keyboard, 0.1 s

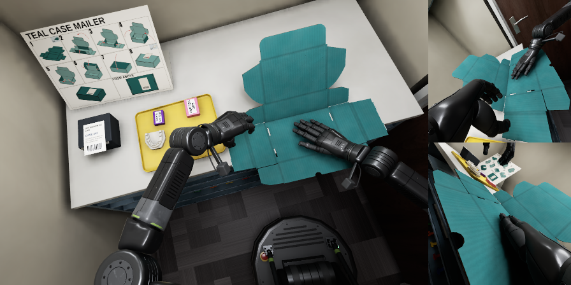R 267 887 275, -24 95 22, -71 -33 63, 29, tips 55 104 74, 27 143 98, 4 153 102, -18 144 99, -39 120 89. L 8 721 262, 18 98 8, -77 19 -61, 49, tips 15 -15 124, 21 -79 125, 4 -79 125, -13 -80 122, -28 -81 110. Base. Camera 1704, -10 94 32, 99 10 0

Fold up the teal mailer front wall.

R> a1 r6 w1 x15 index 0 1 0 middle 0 -1 1 ring 0 1 -2 little 0 1 -1 L> d3 f3 w1 e2 j1 z5 thumb 0 1 0 index 0 -1 0 middle 0 -1 0 ring 0 -1 0 little 0 -1 0
